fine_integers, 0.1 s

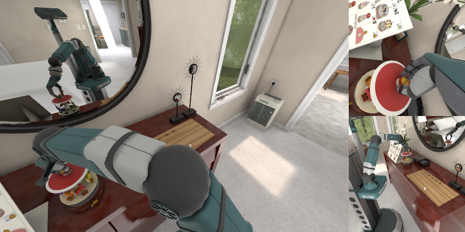R 293 604 208, 16 -3 -99, 16 99 0, 23, tips 15 28 124, 24 65 125, 5 67 125. Base. Camera 27 174 675, 80 0 -60, 0 -100 0
29278,60386,20831,2457,29698,-232,2338,1533,2760,12372,2445,6531,12491,456,6666,12537,0,0,0

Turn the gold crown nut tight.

29278,60391,20830,2460,29704,-229,1897,1530,3060,12473,2345,6131,12591,656,6166,12537,2,0,-2
